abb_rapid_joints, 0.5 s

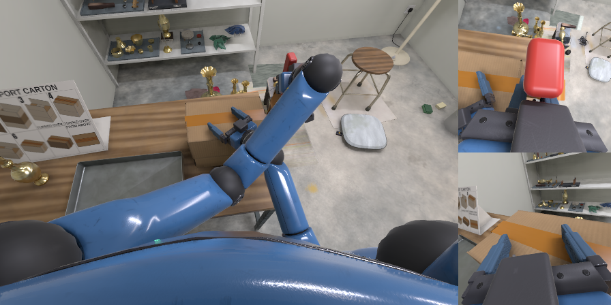R joints -18 -7 116 39 -37 -37, 536 19 224, 75 64 -19, 65 -76 0, 94. L joints -49 43 90 -32 -106 36, 567 -171 339, 62 7 -78, 8 -100 -2, 26. Torso joints 729. Base. Head 0 62. Camera 93 -2 806, 47 0 -88, 0 -100 0
T_ROB_R: MoveAbsJ [-18.0,-7.0,115.9,38.6,-36.9,-36.9], vmax, fine, tool0;
T_ROB_R: g_MoveTo 94.0;
T_ROB_L: MoveAbsJ [-48.9,42.9,90.3,-32.4,-105.7,36.3], vmax, fine, tool0;
T_ROB_L: g_MoveTo 26.5;
Set_torso [728.7];
Set_base [0.0,0.0,0.0];
Set_head [-0.1,61.9];

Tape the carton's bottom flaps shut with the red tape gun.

T_ROB_R: MoveAbsJ [-18.2,-6.8,115.1,37.2,-38.1,-35.9], vmax, fine, tool0;
T_ROB_L: MoveAbsJ [-48.5,47.2,91.1,-34.1,-110.8,32.1], vmax, fine, tool0;
T_ROB_L: g_MoveTo 0.0;
